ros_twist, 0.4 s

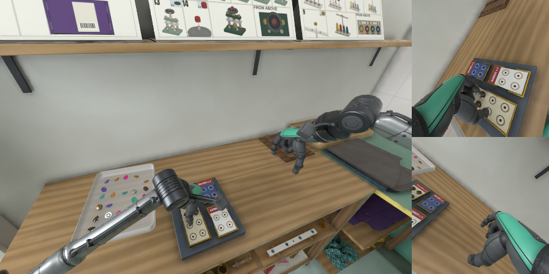R 491 -288 201, 0 -1 -100, 97 26 0, 49, tips 15 3 125, 15 91 125, 6 43 74, -10 40 66, -22 39 60. L 434 -7 52, -12 4 -99, -93 34 12, 18, tips 15 -24 124, 15 -70 125, 6 -44 74, -10 -40 66, -22 -39 59. Base. Head -6 26. Camera 145 -10 521, 83 -9 -54, -10 -99 1

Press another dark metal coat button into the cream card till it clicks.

right_twist: {linear: {x: 0.000, y: 0.000, z: 0.000}, angular: {x: 0.00, y: 0.00, z: 0.00}}
right_gripper: {position: 0.050}
right_thumb: {thumb_x: 0.000, thumb_y: 0.000, thumb_z: 0.000}
right_index: {index_x: 0.000, index_y: 0.000, index_z: 0.000}
right_middle: {middle_x: 0.000, middle_y: 0.000, middle_z: 0.000}
right_ring: {ring_x: 0.000, ring_y: 0.000, ring_z: 0.000}
right_little: {little_x: 0.000, little_y: 0.000, little_z: 0.000}
left_twist: {linear: {x: 0.000, y: -0.001, z: -0.017}, angular: {x: 0.00, y: 0.00, z: 0.00}}
left_gripper: {position: 0.018}
left_thumb: {thumb_x: 0.000, thumb_y: 0.000, thumb_z: 0.000}
left_index: {index_x: 0.000, index_y: 0.000, index_z: 0.000}
left_middle: {middle_x: 0.000, middle_y: 0.000, middle_z: 0.000}
left_ring: {ring_x: 0.000, ring_y: 0.000, ring_z: 0.000}
left_little: {little_x: 0.000, little_y: 0.000, little_z: 0.000}
cmd_vel: {linear: {x: 0.000, y: 0.000}, angular: {z: 0.000}}
head: {pan: 0.00, tilt: 0.00}
